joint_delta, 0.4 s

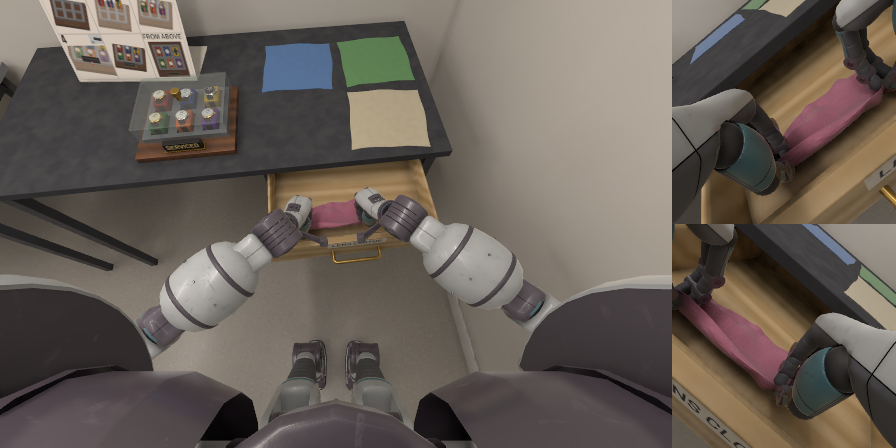R joints 12 38 -45 119 8 -61 37, 453 -90 755, 1 0 -100, 94 34 1, 0, tips 22 50 151, 29 68 153, 6 67 153. L joints 5 33 -41 123 -4 -71 49, 426 95 760, 0 -1 -100, -100 7 0, 0, tips 22 -51 151, 29 -70 154, 6 -68 153. Torso joints 565. Base. Head 0 66. Camera 92 0 1522, 41 0 -91, 0 -100 0

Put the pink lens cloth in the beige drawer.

R504497496494509484495500t502513496i500490496m500497499 L501497498493508493496500t501488496i500511496m499503499 B500500500 E499500
